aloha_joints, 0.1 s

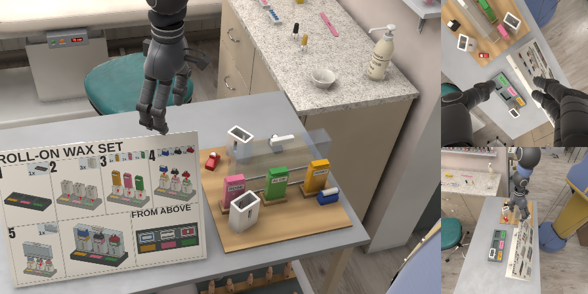R joints 111 19 -112 105 -69 14 64, 724 14 1170, 1 2 -100, -37 93 2, 73, tips 0 -49 177, 15 47 178, -15 47 178. Torso joints 873. Base. Camera 119 511 1831, 48 -53 -70, -71 -71 5
[1.934, 0.324, -1.960, 1.835, -1.202, 0.248, 1.117, 0.48, 0.000, -0.049, 0.177, 0.015, 0.047, 0.178, -0.015, 0.047, 0.178, 0.873, 0.000, 0.000, 0.000]

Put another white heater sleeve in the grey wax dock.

[1.935, 0.398, -1.939, 1.992, -1.212, 0.216, 1.362, 0.48, 0.000, -0.049, 0.177, 0.015, 0.047, 0.178, -0.015, 0.047, 0.178, 0.873, 0.000, 0.000, 0.000]
